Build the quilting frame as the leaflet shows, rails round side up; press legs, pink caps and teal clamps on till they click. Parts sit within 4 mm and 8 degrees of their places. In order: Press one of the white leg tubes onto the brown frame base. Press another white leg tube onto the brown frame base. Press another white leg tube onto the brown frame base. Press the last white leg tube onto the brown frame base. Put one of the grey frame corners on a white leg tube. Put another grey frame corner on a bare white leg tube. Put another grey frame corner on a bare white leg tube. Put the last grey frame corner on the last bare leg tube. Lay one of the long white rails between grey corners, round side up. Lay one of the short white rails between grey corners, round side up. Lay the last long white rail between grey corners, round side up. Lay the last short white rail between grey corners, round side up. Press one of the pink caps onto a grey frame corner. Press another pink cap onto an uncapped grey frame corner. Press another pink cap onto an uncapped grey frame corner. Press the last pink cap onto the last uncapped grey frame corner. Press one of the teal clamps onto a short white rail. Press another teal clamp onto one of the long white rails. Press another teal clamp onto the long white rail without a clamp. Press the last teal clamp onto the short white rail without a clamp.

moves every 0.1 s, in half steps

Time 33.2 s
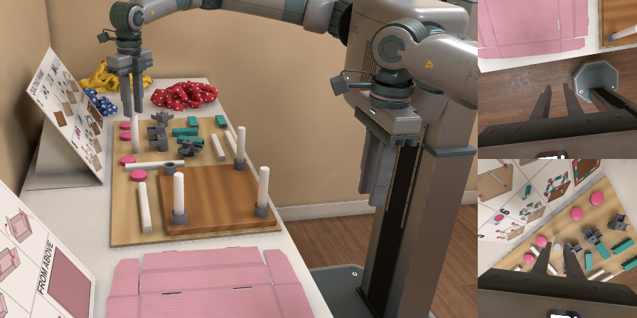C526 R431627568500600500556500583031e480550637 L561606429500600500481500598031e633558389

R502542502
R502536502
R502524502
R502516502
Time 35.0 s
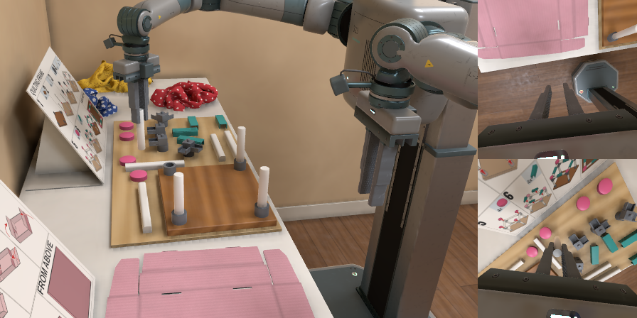C526 R439627558500600500556500583020e479550634 L561606429500600500481500598031e633558389

R595452386
R593460388
R586468397
R572480411
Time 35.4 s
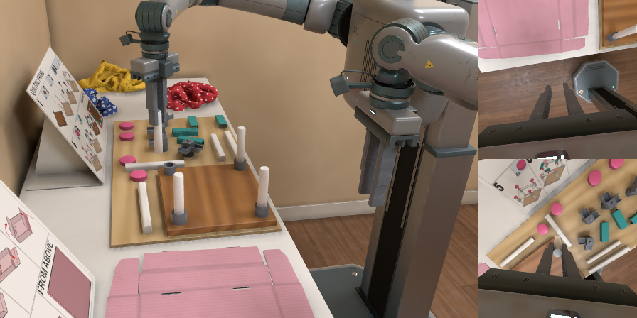C526 R453620539500600501556500583020e478544622 L561606429500600500481500598031e633558389

R558494430
R541508454
R525514475
R511512491
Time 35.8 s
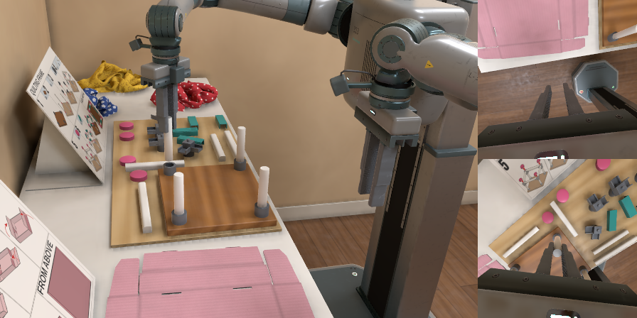C526 R460622531500600500556500583020e478544614 L561606429500600500481500598031e633558389

R504506498
hold
hold
hold
R502500502
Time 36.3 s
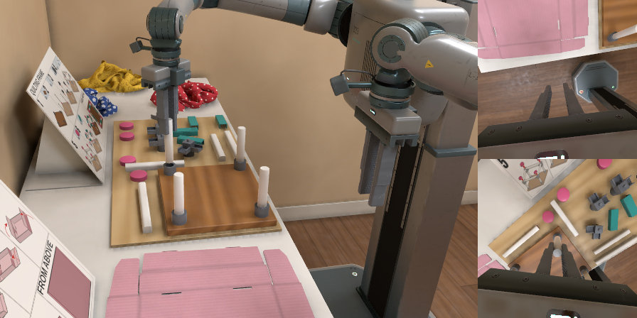C526 R460622531500600500556500583020e478544614 L561606429500600500481500598031e633558389

R502506502
R502510500
R502512500
R502512500e499504492
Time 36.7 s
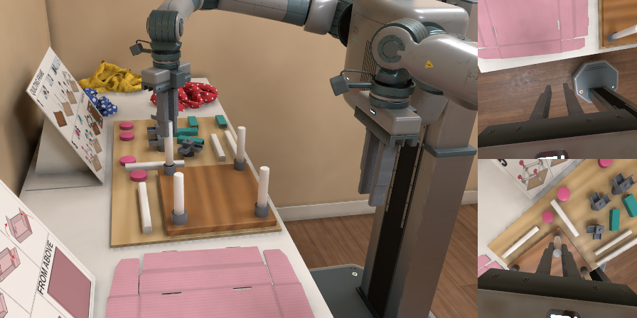C526 R460624531500600500556500583020e477545614 L561606429500600500481500598031e633558389

R502512502e499504494
R502512502e499506494
R502514502e498508496
R502514502
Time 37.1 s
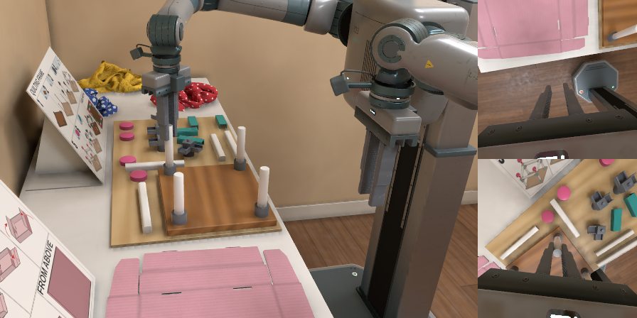C526 R460627531500600500556500583020e477546613 L561606429500600500481500598031e633558389

R502514502
R502512502
R502512502
R502512502
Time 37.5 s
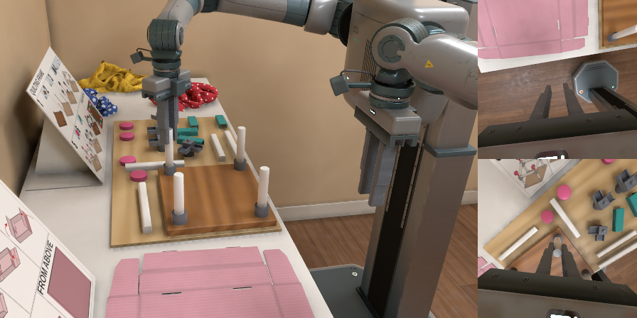C526 R460629531500600500556500583020e477547613 L561606429500600500481500598031e633558389

R502512502
R502514502
R502512502
R502516502
